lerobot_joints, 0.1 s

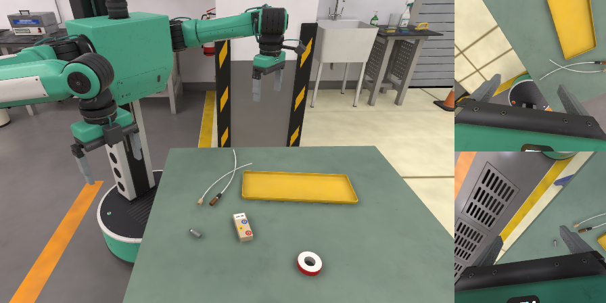R joints 101 63 -91 101 -84 97 -143, 571 -393 993, 0 0 -100, 0 100 0, 110. L joints 101 27 -88 83 -81 98 -123, 648 116 1033, 0 0 -100, 0 -100 0, 110. Torso joints 558. Camera 1102 -624 1366, -54 64 -55, 77 64 -1
{"right_j1.pos": 100.7, "right_j2.pos": 63.5, "right_j3.pos": -91.1, "right_j4.pos": 100.5, "right_j5.pos": -83.8, "right_j6.pos": 97.3, "right_j7.pos": -142.6, "right_grip.pos": 100, "left_j1.pos": 101.3, "left_j2.pos": 27.0, "left_j3.pos": -88.3, "left_j4.pos": 83.4, "left_j5.pos": -80.9, "left_j6.pos": 97.8, "left_j7.pos": -122.9, "left_grip.pos": 100, "t1.pos": 558.1}

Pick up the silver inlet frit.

{"right_j1.pos": 100.7, "right_j2.pos": 63.5, "right_j3.pos": -91.1, "right_j4.pos": 100.4, "right_j5.pos": -83.8, "right_j6.pos": 97.3, "right_j7.pos": -142.7, "right_grip.pos": 64, "left_j1.pos": 101.3, "left_j2.pos": 27.1, "left_j3.pos": -88.3, "left_j4.pos": 83.4, "left_j5.pos": -80.9, "left_j6.pos": 97.9, "left_j7.pos": -122.9, "left_grip.pos": 64, "t1.pos": 558.1}
